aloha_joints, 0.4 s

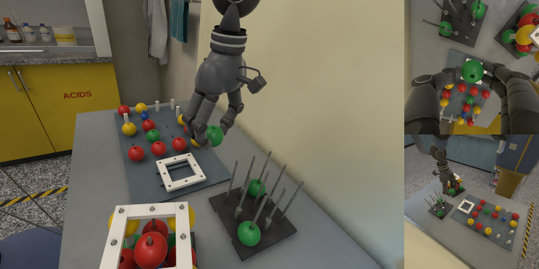R joints 124 35 -126 100 -70 24 -50, 798 -254 224, 0 1 -100, -94 -34 0, 42, tips 0 -33 176, 15 31 178, -15 32 178. Torso joints 689. Base. Camera 628 -567 471, 34 74 -59, 93 -35 9
[2.165, 0.616, -2.207, 1.739, -1.218, 0.427, -0.868, 0.27, 0.000, -0.033, 0.176, 0.015, 0.031, 0.178, -0.015, 0.032, 0.178, 0.689, 0.000, 0.000, 0.000]

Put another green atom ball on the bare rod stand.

[2.179, 0.619, -2.283, 1.621, -1.211, 0.466, -1.186, 0.18, 0.000, -0.024, 0.174, 0.015, 0.025, 0.176, -0.015, 0.024, 0.177, 0.689, 0.000, 0.000, 0.000]
